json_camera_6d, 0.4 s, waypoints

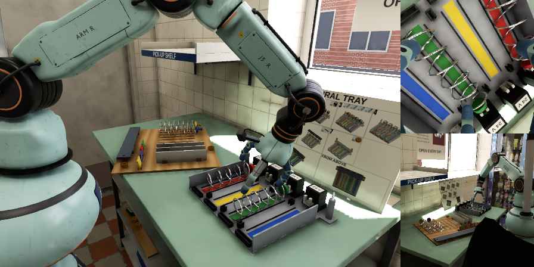R 153 115 687, -28 74 61, 57 -39 73, 122, tips 0 -68 147, 60 35 146, -60 35 146. Base. Camera 451, 0 -94 -35
{"arm": {"position": [0.153, 0.115, 0.687], "rotation": [-0.775, -0.552, 0.308, 0.566, -0.388, 0.727], "gripper": 0.122, "thumb": [0.000, -0.068, 0.147], "index": [0.060, 0.035, 0.146], "middle": [-0.060, 0.035, 0.146]}, "base": [0.000, 0.000, 0.000]}

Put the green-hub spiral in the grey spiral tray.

{"arm": {"position": [0.150, 0.108, 0.693], "rotation": [-0.839, -0.380, 0.388, 0.524, -0.375, 0.765], "gripper": 0.123, "thumb": [0.000, -0.069, 0.147], "index": [0.060, 0.035, 0.146], "middle": [-0.060, 0.035, 0.146]}, "base": [0.000, 0.000, 0.000]}
